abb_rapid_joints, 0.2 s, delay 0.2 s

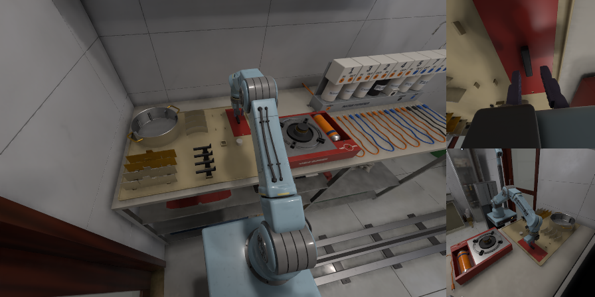R joints 3 56 -3 62 -17 72 -26, 720 -55 57, 0 0 -100, -1 -100 0, 30. Torso joints 465. Base. Head -12 51. Camera 15 169 648, 62 -13 -77, -21 -98 0
MoveAbsJ [3.1,56.3,-3.5,62.3,-17.0,72.2,-26.1], vmax, fine, tool0;
g_MoveTo 30.0;
Set_torso [465.0];
Set_base [0.0,0.0,0.0];
Set_head [-11.9,50.5];

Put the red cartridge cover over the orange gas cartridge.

MoveAbsJ [3.2,56.5,-3.4,62.6,-16.8,71.4,-25.9], vmax, fine, tool0;
